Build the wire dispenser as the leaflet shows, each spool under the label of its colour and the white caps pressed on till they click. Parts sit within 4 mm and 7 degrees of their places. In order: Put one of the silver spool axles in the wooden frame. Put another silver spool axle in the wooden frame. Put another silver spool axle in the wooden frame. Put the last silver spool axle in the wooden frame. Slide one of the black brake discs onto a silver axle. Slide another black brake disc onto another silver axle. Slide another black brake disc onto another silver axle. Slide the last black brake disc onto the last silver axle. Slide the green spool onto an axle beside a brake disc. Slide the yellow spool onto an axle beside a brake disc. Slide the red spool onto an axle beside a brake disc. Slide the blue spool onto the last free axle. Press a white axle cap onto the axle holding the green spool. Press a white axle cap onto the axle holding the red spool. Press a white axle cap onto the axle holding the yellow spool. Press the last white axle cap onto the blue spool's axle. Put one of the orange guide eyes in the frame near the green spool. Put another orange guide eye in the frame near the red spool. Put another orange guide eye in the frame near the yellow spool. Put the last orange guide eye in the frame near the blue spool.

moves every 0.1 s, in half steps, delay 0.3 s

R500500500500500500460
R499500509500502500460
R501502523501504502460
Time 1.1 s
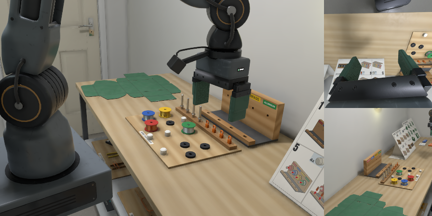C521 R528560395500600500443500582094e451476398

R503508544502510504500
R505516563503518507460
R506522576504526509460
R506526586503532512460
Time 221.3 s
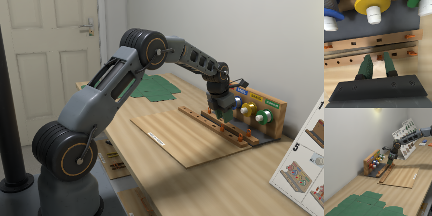C521 R560613508530594517551500414030e488537444

R500530500
R500526500
R500518500
R500510500
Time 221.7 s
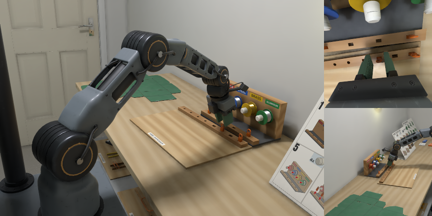C521 R560617508529594516551499414030e489538445

R500506500
hold
hold
hold
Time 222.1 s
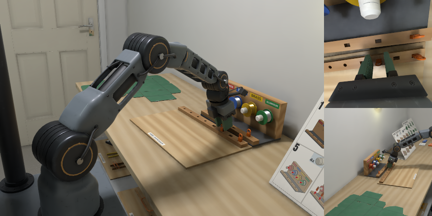C521 R560621508529594516551499414030e490540446

R500500500500500500470
hold
hold
hold
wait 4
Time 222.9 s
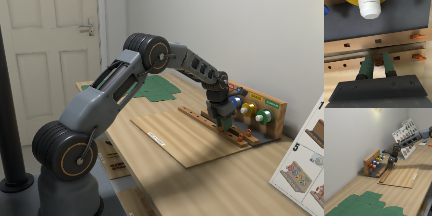C521 R560621508529594516551499414023e490540446

R499494498
R499482498
R505472502
R516468506502502499500
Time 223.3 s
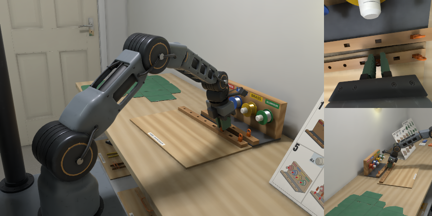C521 R560621508529594516551499414015e490540446

R531470511
R546472517499504498500
R548482521499506498500
R537494517
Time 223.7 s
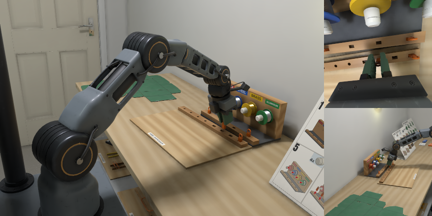C521 R562615509530594517550500413015e490539445

R524504510
R510514504
R503516501500502500500
R500510500
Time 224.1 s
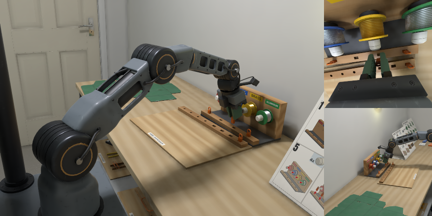C521 R571612513531594515547499412015e495547448

hold
hold
R500500500
hold
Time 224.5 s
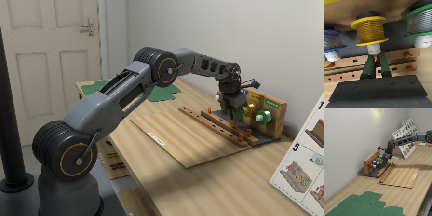C521 R572615513531594515547499412015e496550449

hold
R503506501500498500500
R505510502501498497500
R503514501
R500514500
R500510500
hold
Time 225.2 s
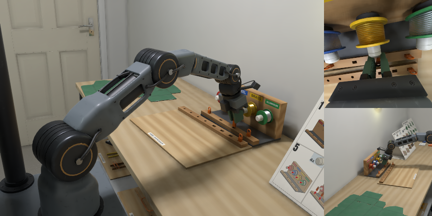C521 R573616513532593516547499412015e496550449

hold
hold
hold
hold
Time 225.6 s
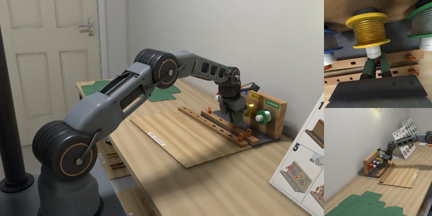C521 R573618513532594516547499412015e496551450

R500508500
R502514499
R502514499
R500506500
R501504502
hold
